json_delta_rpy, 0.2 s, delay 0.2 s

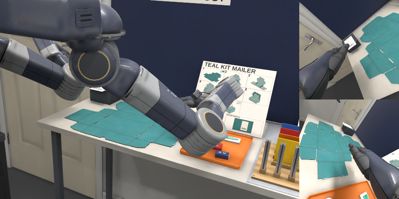R 557 -267 884, 3 28 -96, 54 80 24, 28, tips 56 104 75, 26 141 101, 4 153 102, -18 144 98, -39 120 88. L 488 252 995, 0 0 -100, -100 0 0, 28, tips 55 -104 74, 26 -141 100, 4 -153 102, -17 -142 102, -40 -122 87. Base. Camera -469 -616 1344, 85 41 -33, 45 -89 5

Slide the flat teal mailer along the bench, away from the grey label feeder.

{"right": {"position": {"x": 7.4, "y": -11.3, "z": -6.0}, "rotation": {"roll": 0.8, "pitch": -3.4, "yaw": -0.5}}, "left": {"grip": 0.30}}
